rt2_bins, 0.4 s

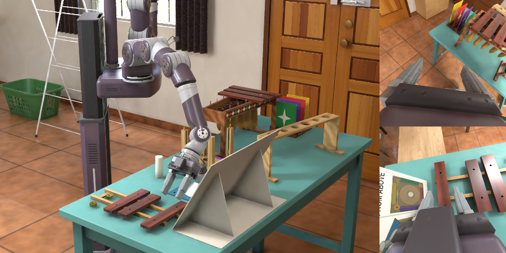R 190 -736 85, -45 -53 -72, -78 63 2, 51. L 266 295 260, 75 -9 -65, -9 -100 3, 94. Base. Camera 181 -2515 926, 4 95 -32, 100 -4 0

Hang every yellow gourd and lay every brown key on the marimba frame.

0 126 125 124 128 128 128 124 128 128 128 128 128 128 0 128 128 128
